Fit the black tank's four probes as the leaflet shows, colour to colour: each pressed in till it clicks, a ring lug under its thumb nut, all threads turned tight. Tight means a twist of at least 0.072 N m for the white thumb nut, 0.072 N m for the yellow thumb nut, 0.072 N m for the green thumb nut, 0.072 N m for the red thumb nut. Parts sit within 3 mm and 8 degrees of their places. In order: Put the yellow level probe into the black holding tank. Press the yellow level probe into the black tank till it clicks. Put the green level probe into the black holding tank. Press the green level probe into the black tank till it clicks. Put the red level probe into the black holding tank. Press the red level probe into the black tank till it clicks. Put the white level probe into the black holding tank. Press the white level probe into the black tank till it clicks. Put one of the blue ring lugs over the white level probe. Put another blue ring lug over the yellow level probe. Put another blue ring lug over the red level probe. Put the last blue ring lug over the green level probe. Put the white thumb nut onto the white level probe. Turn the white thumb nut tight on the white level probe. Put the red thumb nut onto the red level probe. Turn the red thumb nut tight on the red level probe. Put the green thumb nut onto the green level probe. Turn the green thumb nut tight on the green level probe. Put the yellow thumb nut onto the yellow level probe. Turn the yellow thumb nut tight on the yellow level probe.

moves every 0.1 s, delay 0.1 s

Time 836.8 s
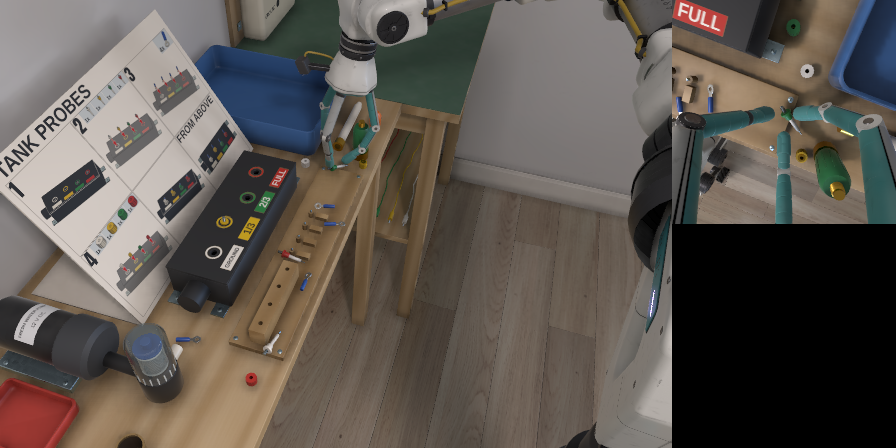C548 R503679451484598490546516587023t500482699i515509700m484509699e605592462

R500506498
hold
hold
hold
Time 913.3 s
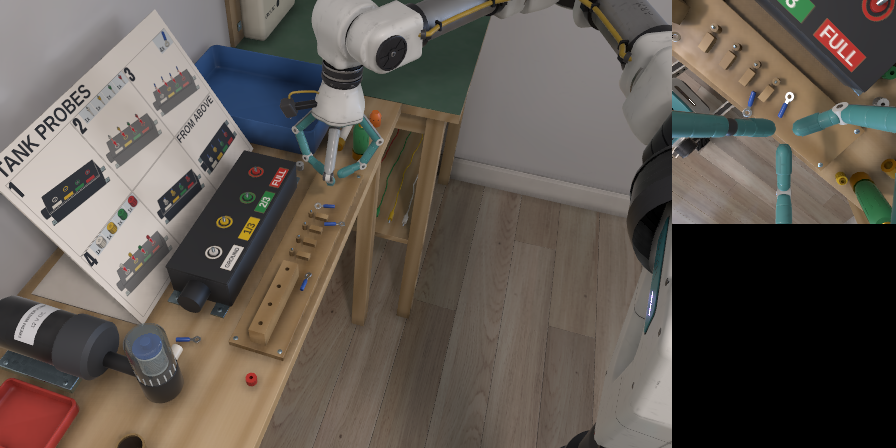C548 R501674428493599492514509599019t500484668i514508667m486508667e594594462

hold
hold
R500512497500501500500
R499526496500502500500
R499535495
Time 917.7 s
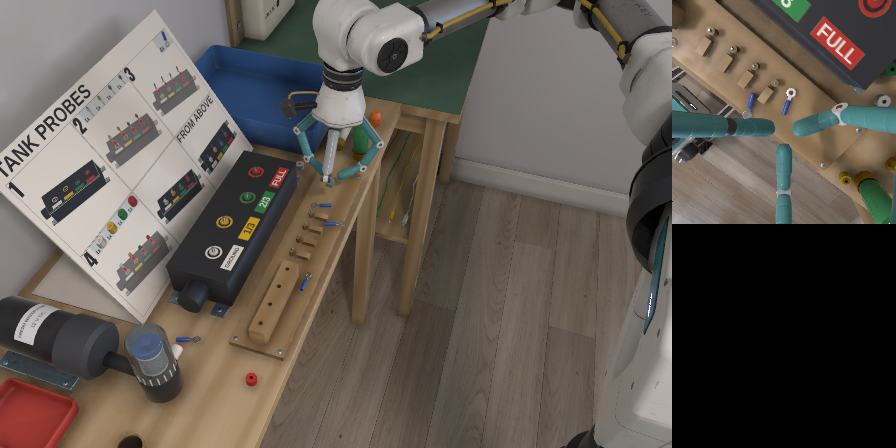C548 R501674428493599492516509598019t500484667i513508668m486508668e594594462

hold
R500499499501487501500
R500499499502473502500
R500499499503455504500e501500500
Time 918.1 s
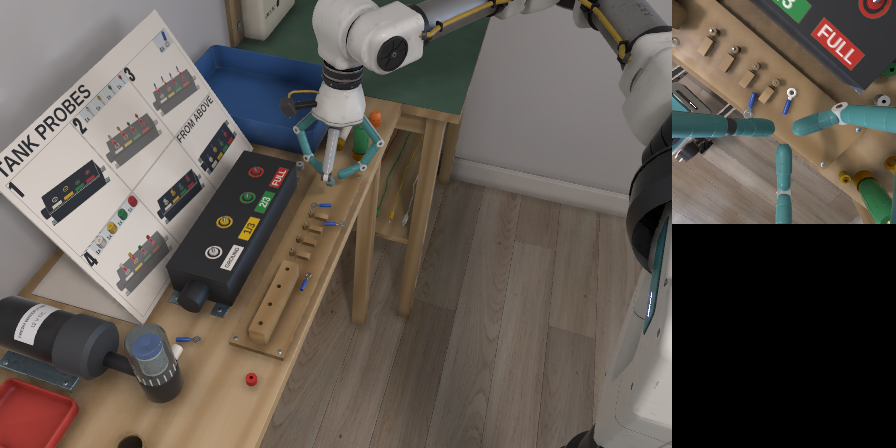C548 R501674428493599492510509599019t500484667i514508668m486508668e594595462

R500499498504443505500
R500498498505435506500
R500499498506431506500e500500500
R499499499506429506500
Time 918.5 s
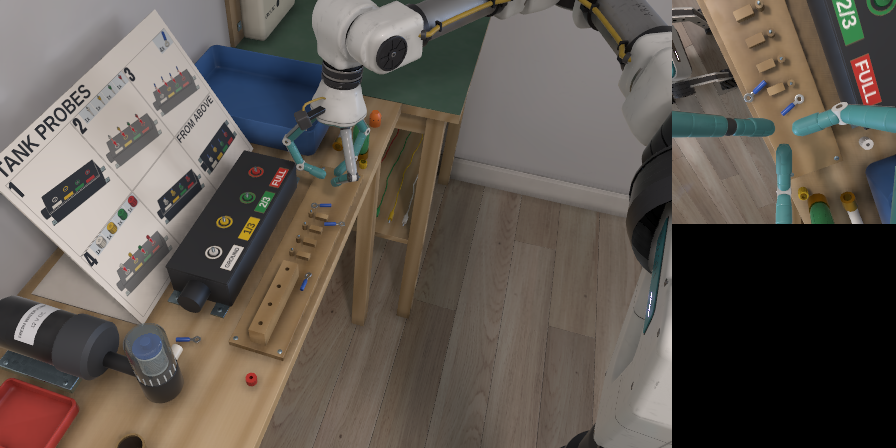C548 R501674428493599491450504586019t500484667i514508668m486508668e594595462

R499499498505428506500
R499498498505428506500
R500499498505429506500e500501500
R500499499506429506500
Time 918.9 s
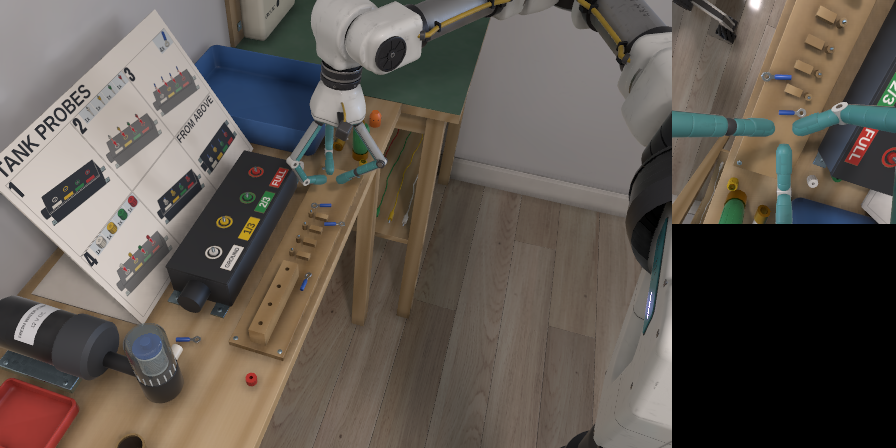C548 R500674428493599491403495524019t500484667i514508668m486508668e593595462

R500499498506429506500
R499498498505428506500e499500500
R499498498505428506500
R499499498505428506500
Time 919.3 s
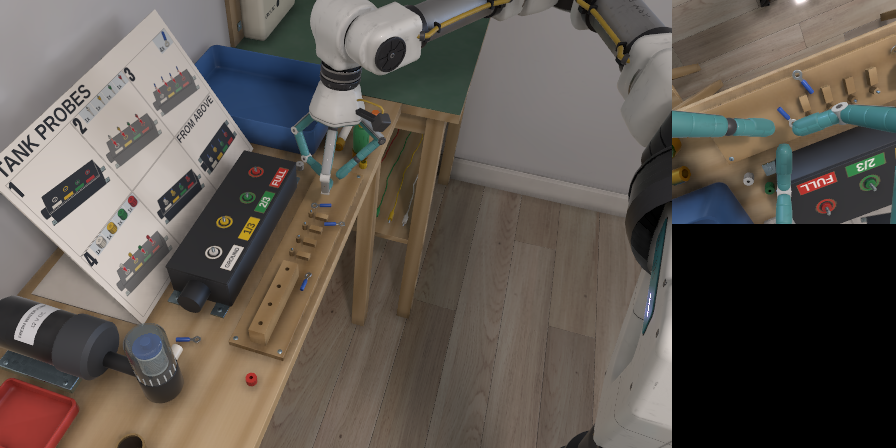C548 R500674428493599491416489447019t500484667i514508668m486508668e593595462

R499499498506429506500e499502500
R500499499506429506500
R500499499505429506500
R500499498505428506500e500500500
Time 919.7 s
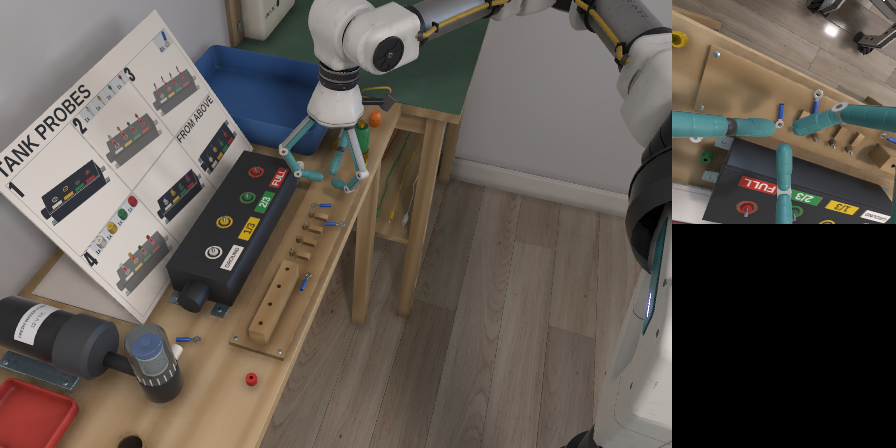C548 R500674428493599492481490402019t500484667i514508668m486508668e592596462

R499499498505428506500
R499498498505428507500
R499498498505429506500e500500500
R500499499505429506500
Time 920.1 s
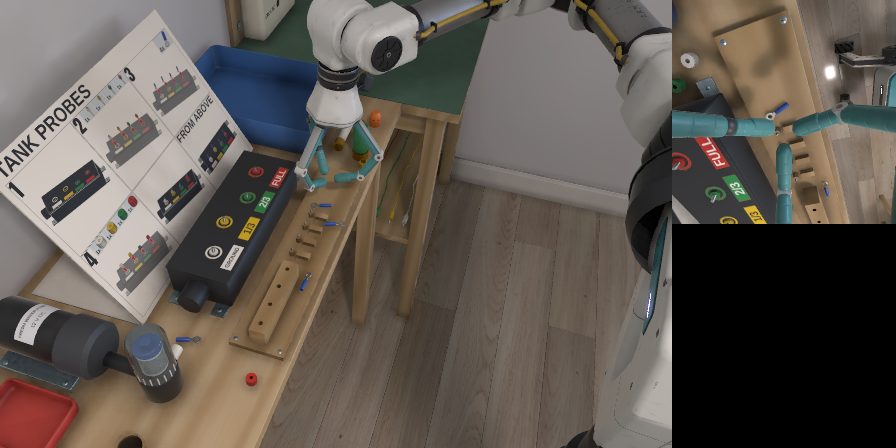C548 R500674427493599491558497419019t500484667i514508668m486508668e592596462

R499499499505429506500
R500499498505431506500
R499499498504435506500e500500500
R500498498504446505500
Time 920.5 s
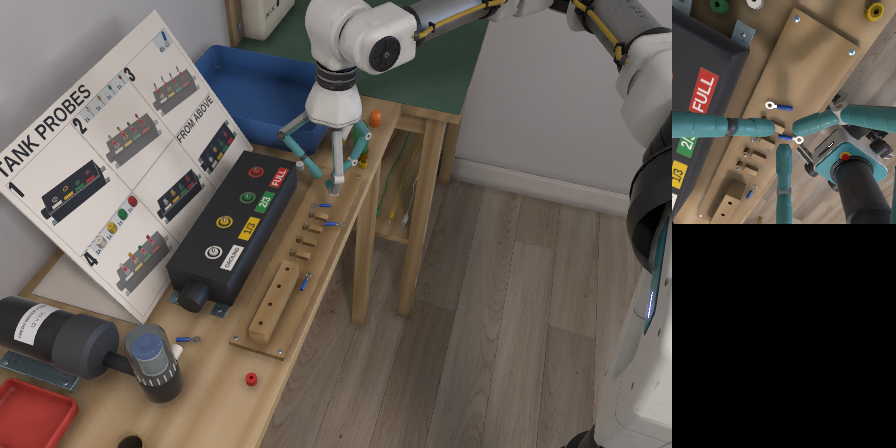C548 R499674427494599491599505484019t500484667i514508668m486508668e591596462

R500498498503458504500
R500498499502474503500
R500499499
hold
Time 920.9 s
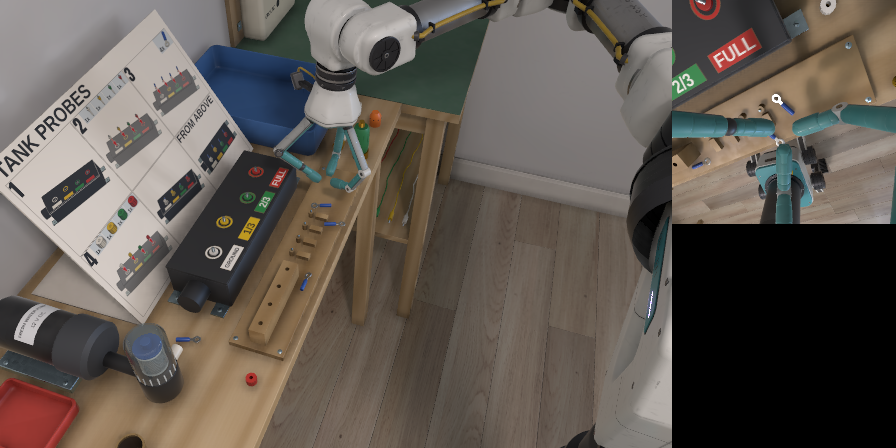C548 R499674427493599491595509529019t500484667i514508668m486508668e591596462

hold
hold
Rt500501501i500500501
Rt500512509i497499509m503498509
Rt500535519i491498529m508495529
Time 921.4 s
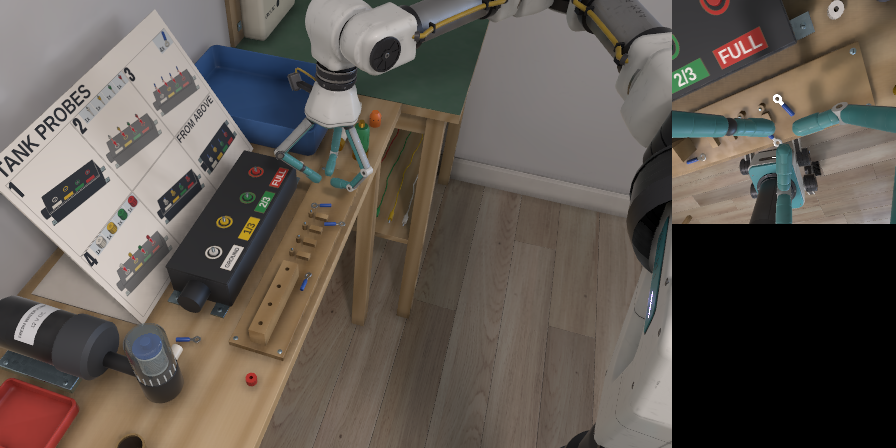C548 R499674427493599491595509531017t500487670i513508670m486508670e591596462

Rt500558518i486498539m511493539
Rt500571502i491501533m506495533
Rt500559487i488497514m510493514
Ri491497502
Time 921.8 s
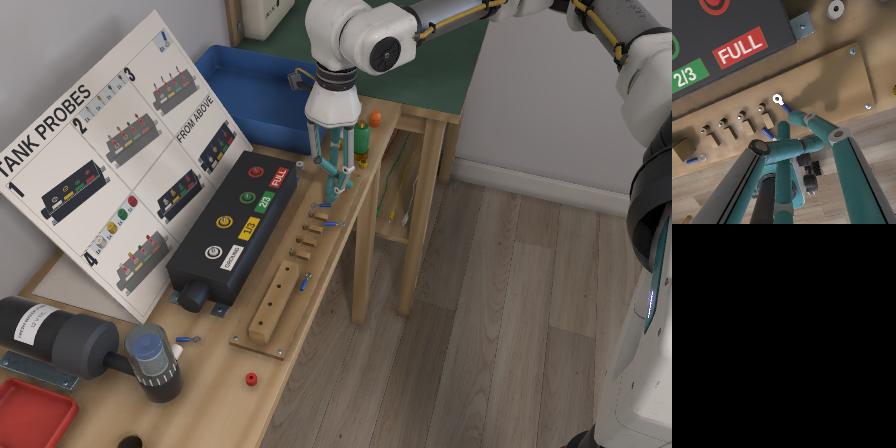C548 R499674427493599491595509530041t500563684i504509713m493503713e591596462

Rt500512492i492497499m507496500
Rt500506495i493496499
R500498498499501499500i496497500
R499497498496504497500t500503498i498497500
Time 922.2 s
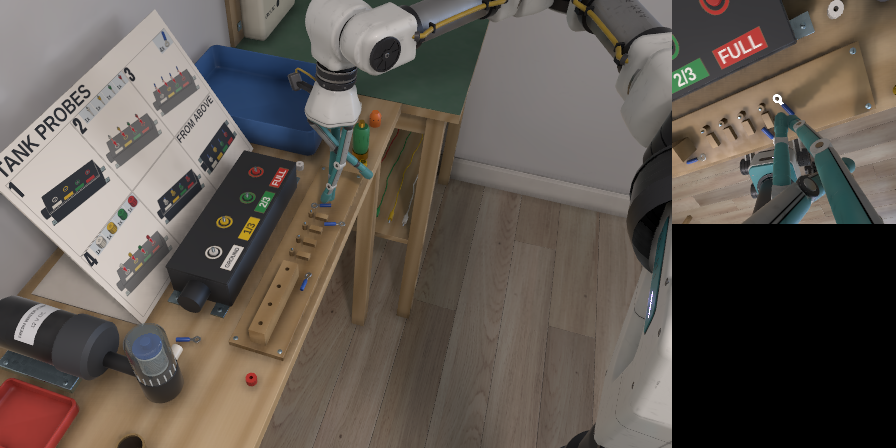C548 R499674427493599491595509530048t500579673i498508713m498497713e591596462

R497496497492508494500i498497499
R496500496491509493500i498497499
R497506496492509494500
R498510496494507495500
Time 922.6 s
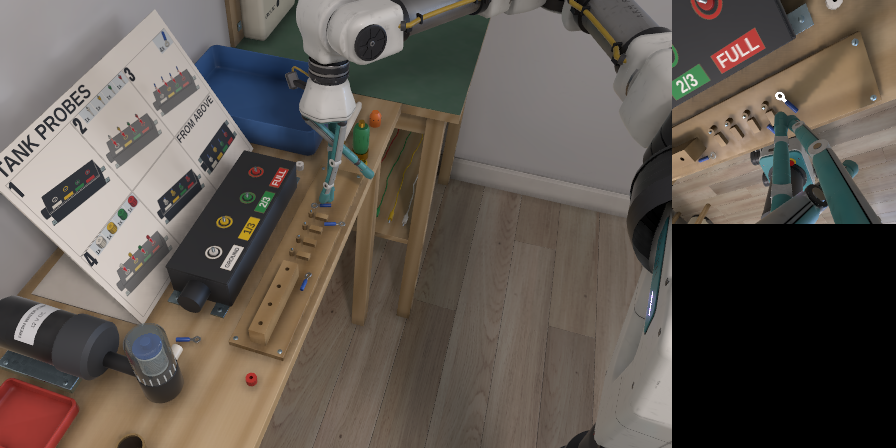C548 R498674426499598483598505521048t500579673i498508713m499497713e588596461

R499510497
R499509498498502498500
R500508499
R500505502
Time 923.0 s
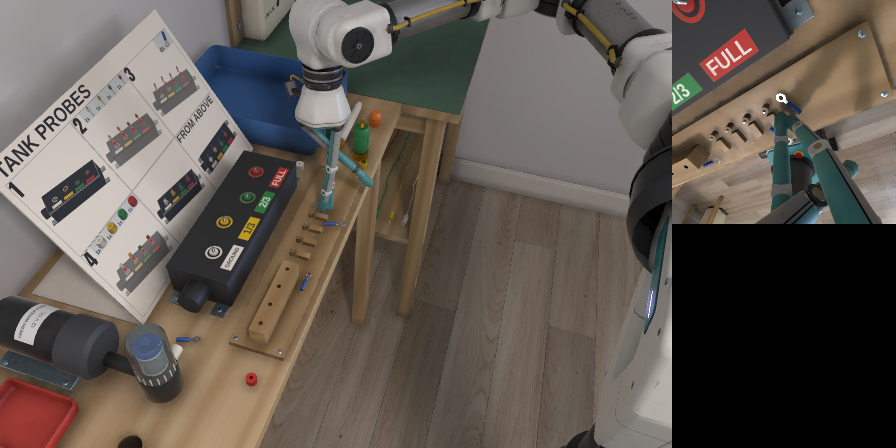C548 R498678425501598479598503517048t500579673i498508713m499497713e587597461

R500502505
R500499508
R500499510
R500499512
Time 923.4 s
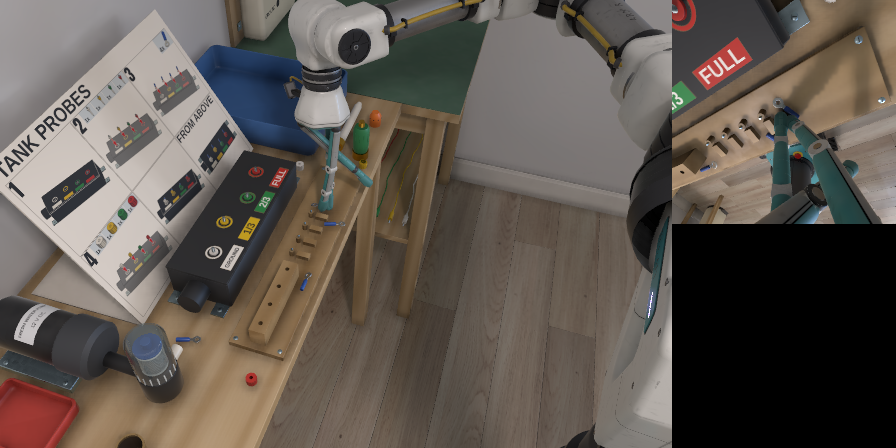C548 R498679428501598479598503517048t500579673i498508713m499497713e587598461

R500499515
R500499517e505498501
R500499518
R500499519
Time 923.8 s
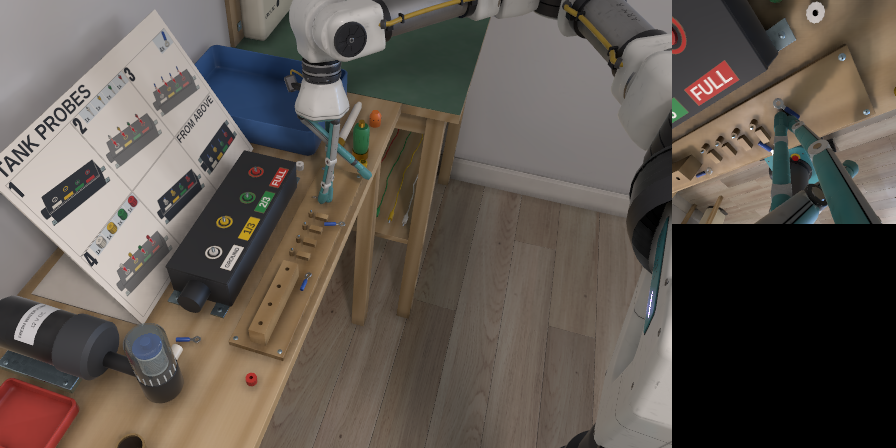C548 R498679433501598479598503517048t500579673i497508713m499496713e588597461

R500499517
R500499513
R500498506
R500494501
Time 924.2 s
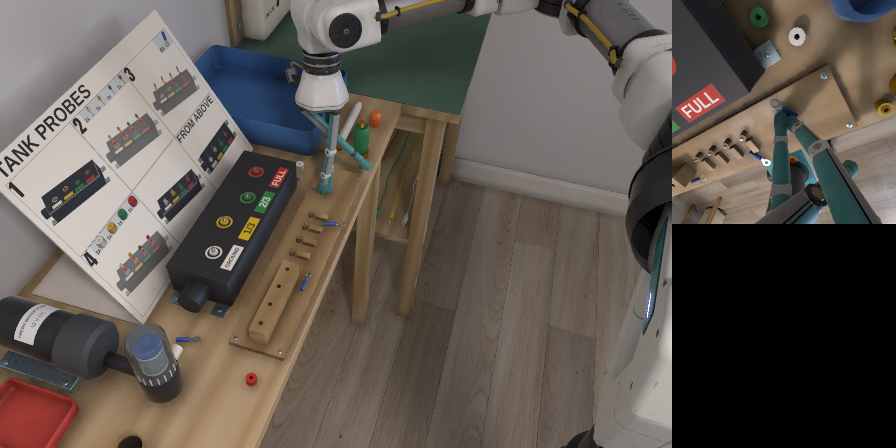C548 R498679438501598479598503517048t500579673i497508713m499496713e588597461

R500488498
R500478498
R501471499
R501468499
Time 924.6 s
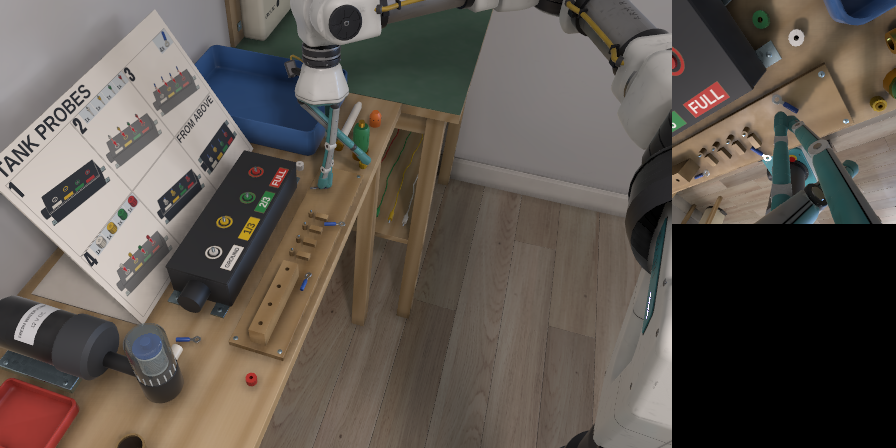C548 R498673438501598479598503517048t500579673i497508713m499496713e589596461

R501470499
R500478499
hold
hold
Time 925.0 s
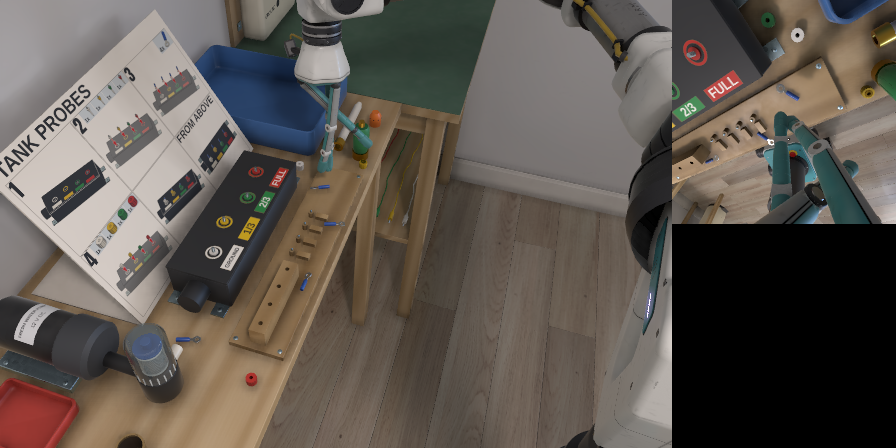C548 R498666438501598479598503517048t500579673i497508713m499496713e589594461

hold
hold
R499501490502506499500e497496499
R498503480505514498500
R496507467509522497500
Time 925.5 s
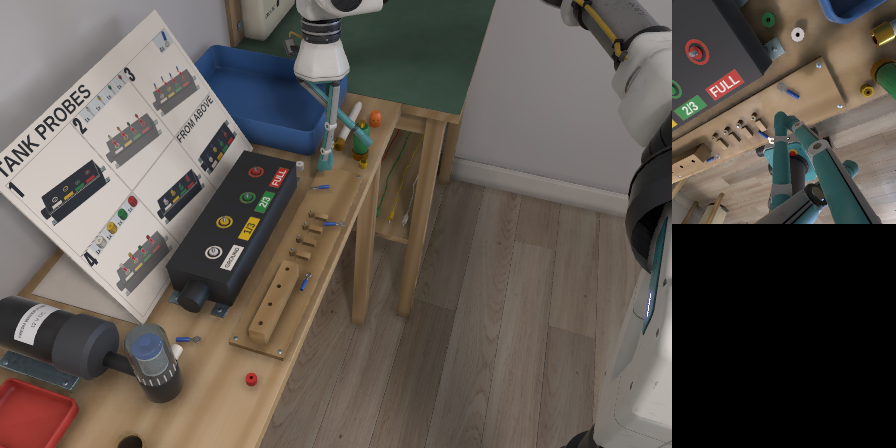C548 R497666437501598480599502514048t500579673i497508713m499496713e588593461

R495510459511528497500
R494511455512531497500
R495512457511530498500
R496513465509525499500
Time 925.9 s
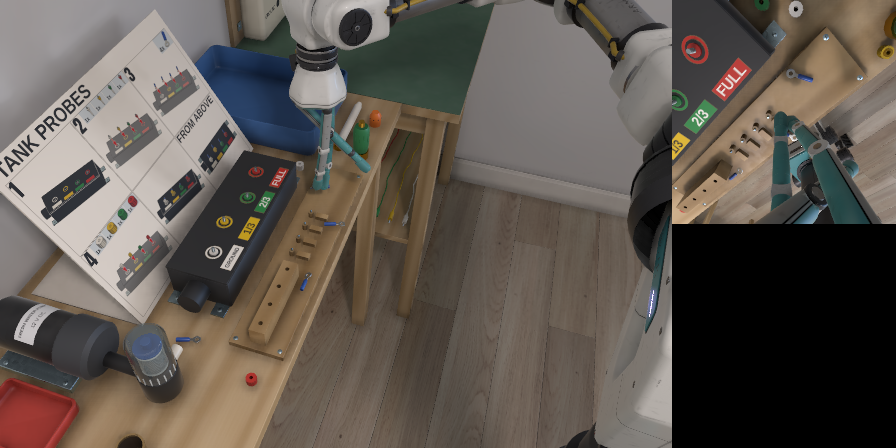C548 R496670426500600492599498484048t500579673i497508713m499496713e581592460

R497515475506518500500e483501496
R498516484504511500500
R499515489502507500500
R500512493501504500500
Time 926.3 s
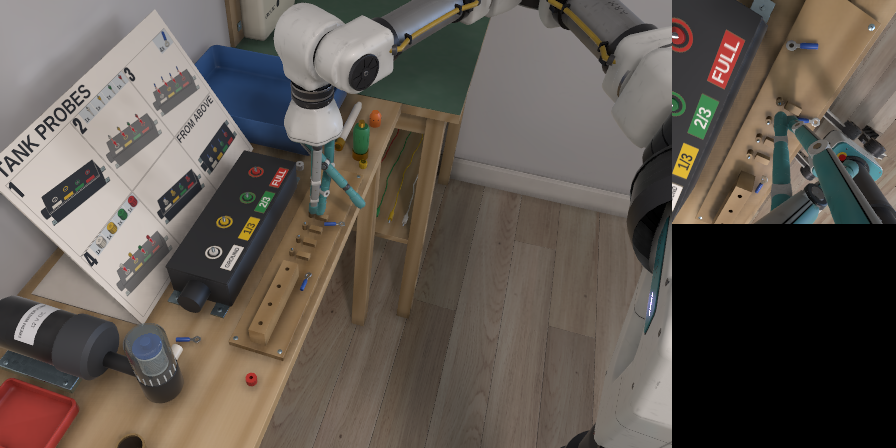C548 R494675418500600499594500465048t500579673i497508713m499496713e576593459

R501510496
hold
hold
R502500499
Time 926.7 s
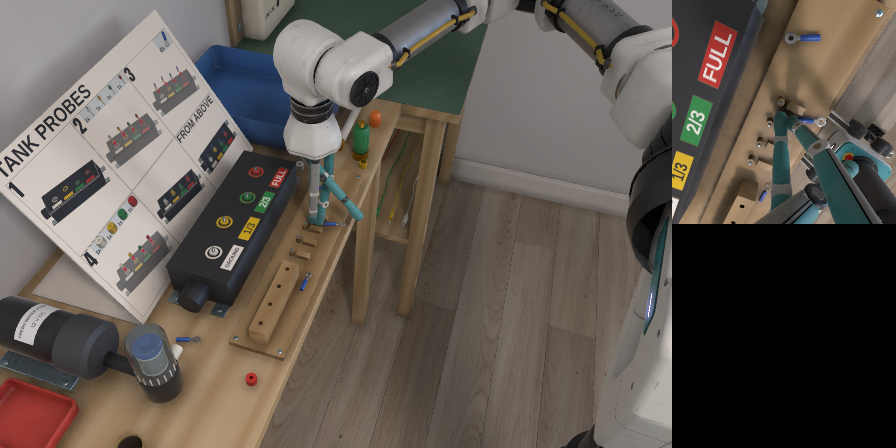C548 R494678417500600500593500462048t500579673i497508713m499496713e576594459

R503499498
R504499498
R505499498
R505499499
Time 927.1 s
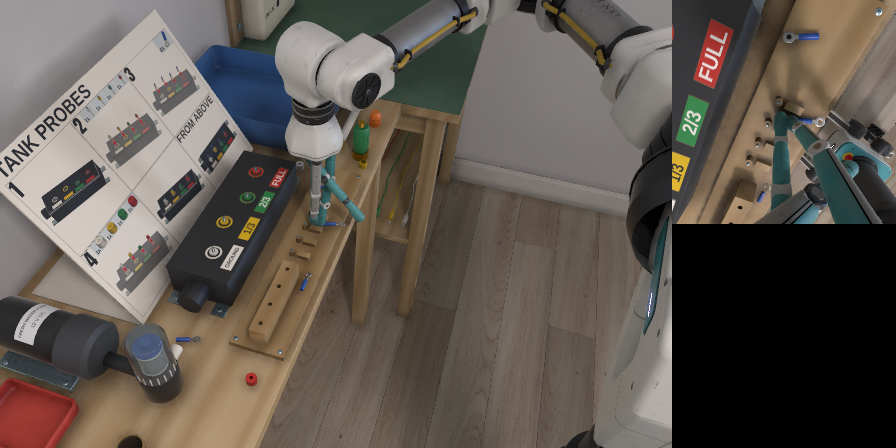C548 R495678417500600500593500462048t500579673i497508713m499496713e576594459

R505499499
hold
R502498498
R500495498
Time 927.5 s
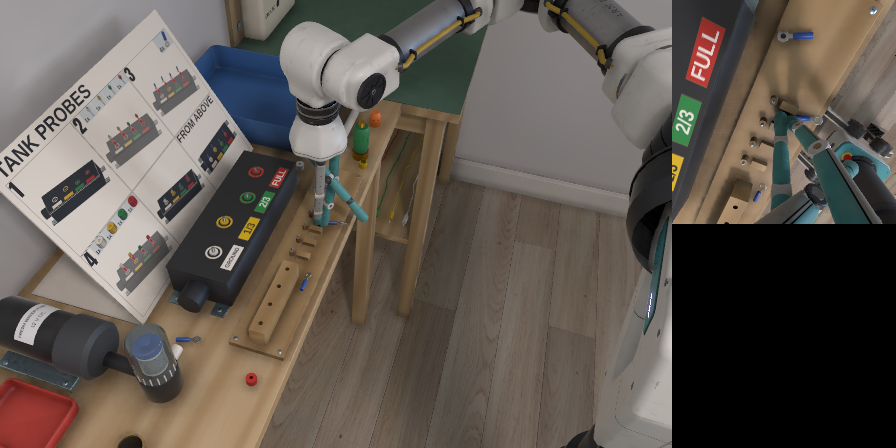C548 R496678417500600499593500462048t500579673i497508713m499496713e577594459

R499491497
R499486497
R500484496
R501487497
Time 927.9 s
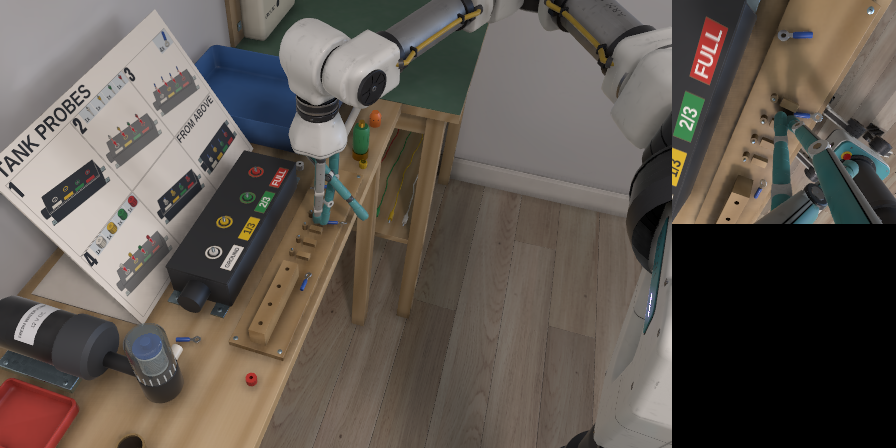C548 R496676417500600499593500462048t500579673i497508713m499496713e577593459

hold
R500496498
hold
hold
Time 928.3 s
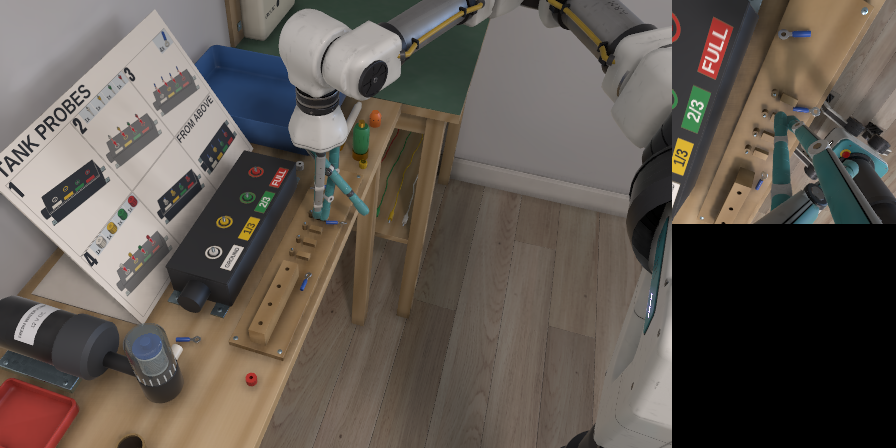C548 R496674416500600500593500462048t500579673i497508713m499496713e577592459

hold
R499500498505494498500
R497501498510488496500
R496503497515483494500
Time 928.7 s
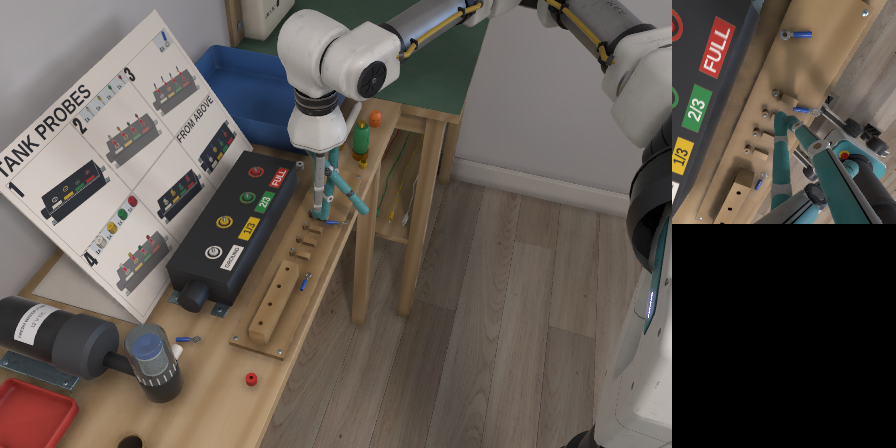C548 R496674417502600503594500467048t500579673i497508713m499496713e574592458

R495504497516482493500
R497505497512486494500
R498507498508491496500
R499509499e492502497
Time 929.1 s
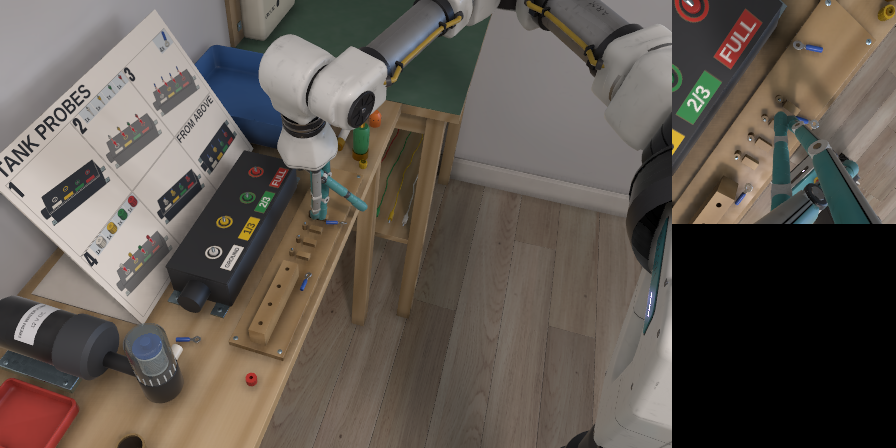C548 R495675417507598518598497483048t500579673i497508713m499496713e565591455

R500510499e497502499
hold
R501503499
R503500498
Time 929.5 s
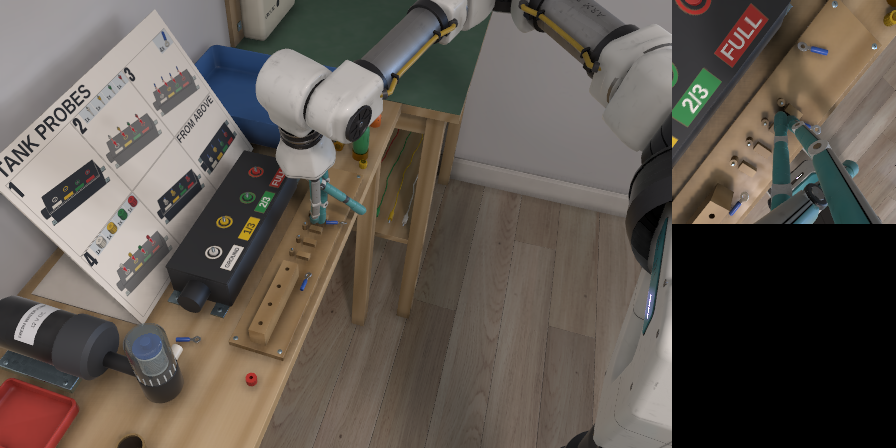C548 R495678417507598520599496484048t500579673i497508713m499496713e564591454

R504500498
R505499498
R505499498
R504499498
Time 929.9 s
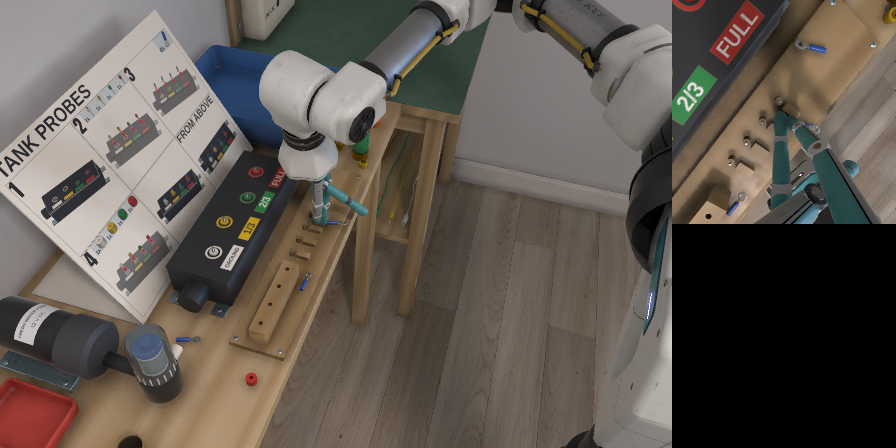C548 R496678417507598520599496484048t500579673i497508713m499496713e565591455

R503498498
R501495498
R500491497
R499486496
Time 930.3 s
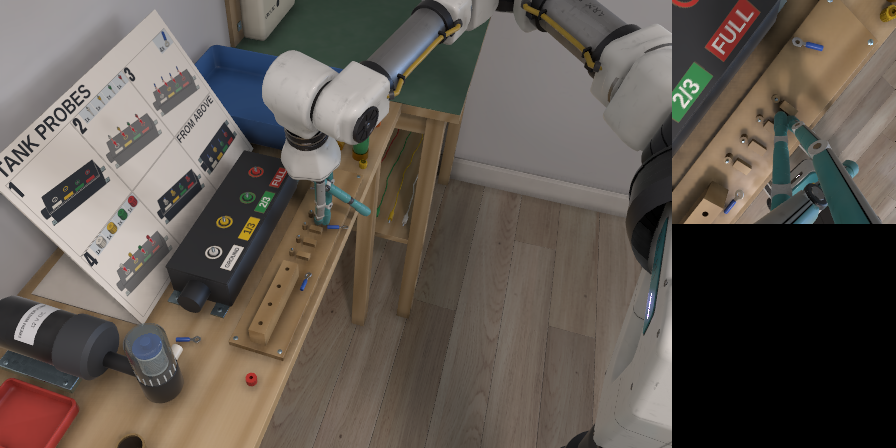C548 R496678417507598520599496484048t500579673i497508713m499496713e565591455

R500484496
R500487496
hold
R500496498
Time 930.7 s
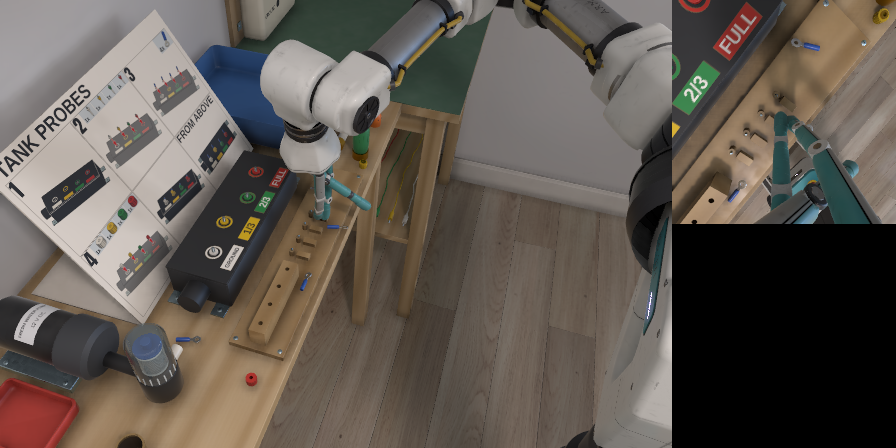C548 R496674416507598520599496484048t500579673i497508713m499496713e565589455

hold
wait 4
R501499500
hold
hold
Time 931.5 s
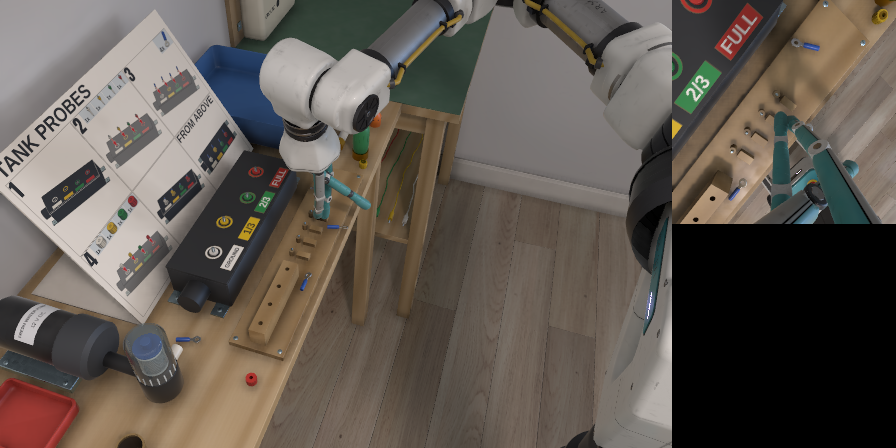C548 R496673416507598520599496484048t500579673i497508713m499496713e565589455

hold
hold
R504498498496499501500
R507498497493497502500
R512498496488496504500
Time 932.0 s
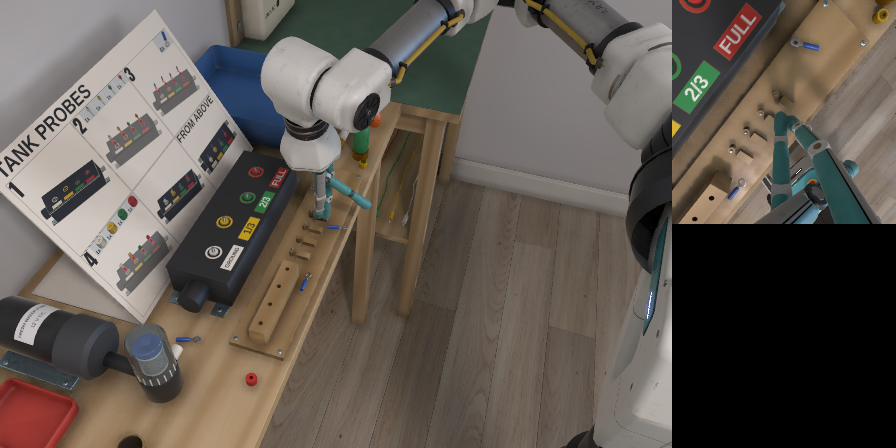C548 R497673416506598517599497485048t500579673i497508713m499496713e567590456

R514499495487495504500
R513499496487496504500
R510499496490496503500
R506499497493498502500
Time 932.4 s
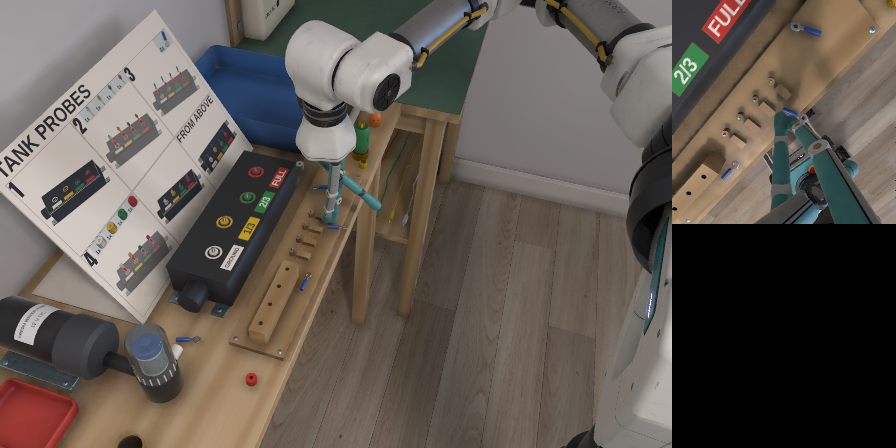C548 R501674414501600503600499491048t500579673i497508713m499496713e578592459

hold
hold
hold
R502502496500493500500
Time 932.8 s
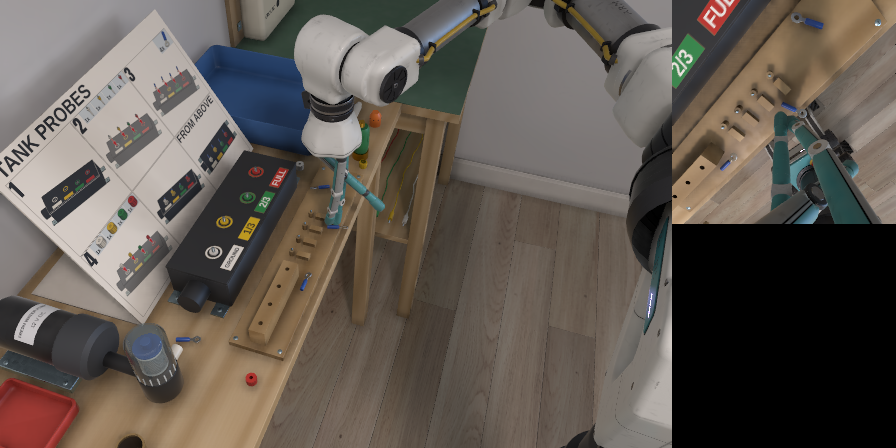C548 R501674413500600500600500491048t500579673i497508713m499496713e580593460

R502506494500487500500
R502508493500486500500
R501509494500490500500
R501509496
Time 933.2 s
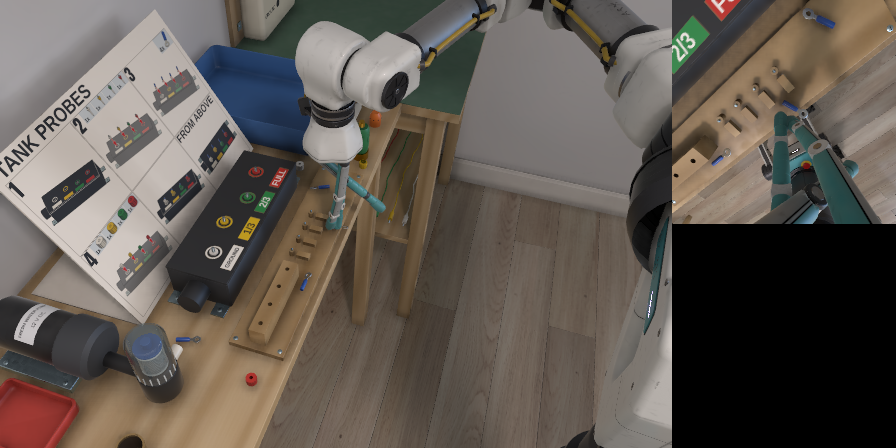C548 R502676412500600500600500504048t500579673i497508713m499496713e579594459

R502508498
R501505499
hold
R501500501
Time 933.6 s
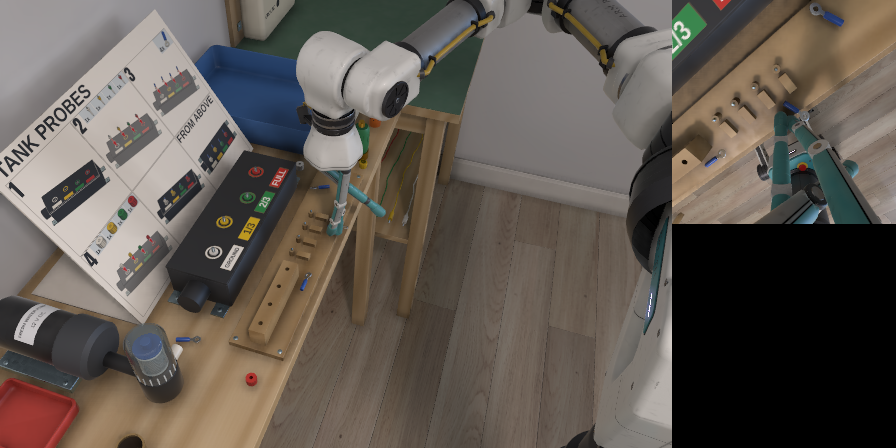C548 R502678412500600500600500506048t500579673i497508713m499496713e579595459

R501499503
R502499505e505498501
R502499506
R502499507
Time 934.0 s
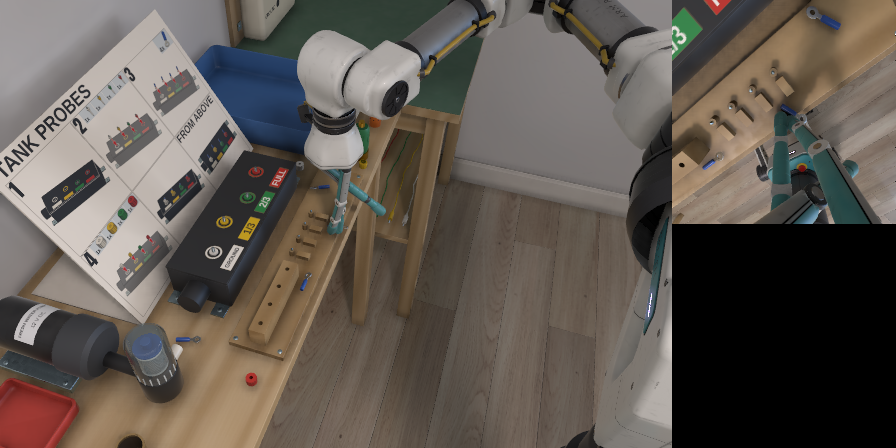C548 R502679413500600500600500506048t500579673i497508713m499496713e580594460

R503499509
R503499510
R503499511
R503499512
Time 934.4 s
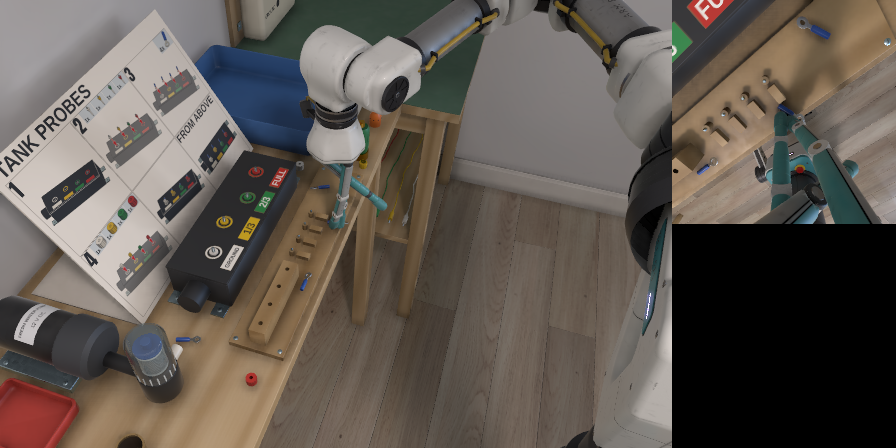C548 R503679417500600500600500506048t500579673i497508713m499496713e583595460

R503499511500499500500
R503499510500495500500
R502499509501490500500
R501499510501486500500
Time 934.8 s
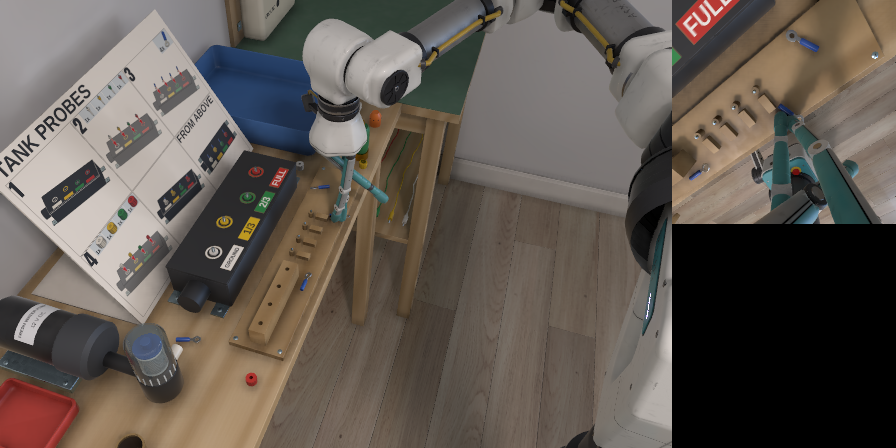C548 R504679420500600500599500510048t500579673i497508713m499496713e585595461

R501499510501482500500
R500499511500481500500
R500499511500480500500
R499499511500482500500e504498500
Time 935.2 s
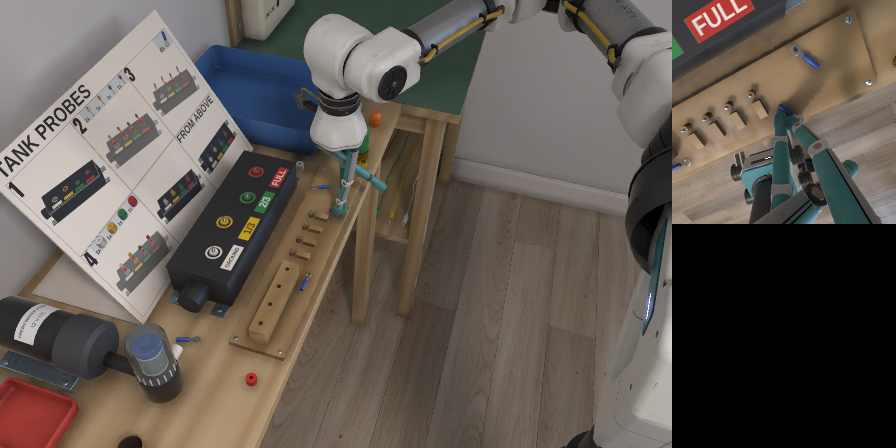C548 R504679424500600500595500530048t500579673i497508713m499496713e587595461

R499499510500484500500
R498498509500489500500
R498499509
R498499507
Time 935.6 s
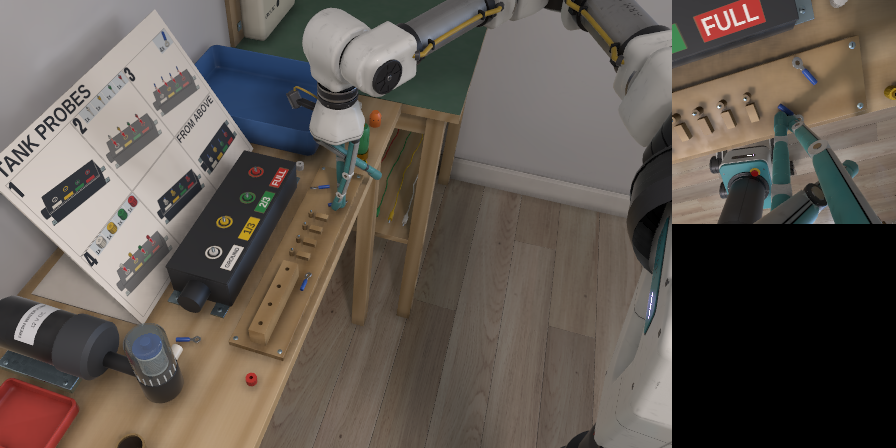C548 R503679428500600500590500544048t500579673i497508713m499496713e588595461

R499498503
R500494499
R501490497
R501482496
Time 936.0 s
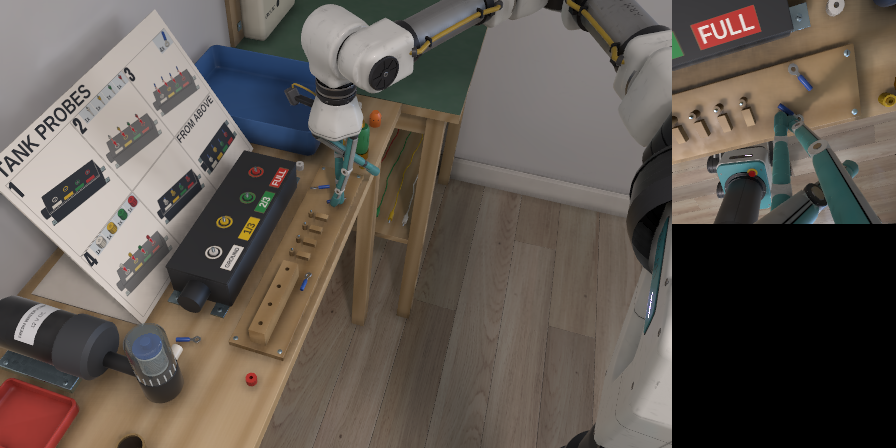C548 R503678429500600500590500544048t500579673i497508713m499496713e588594461

R502476495
R501472495
R501473496
R501480497
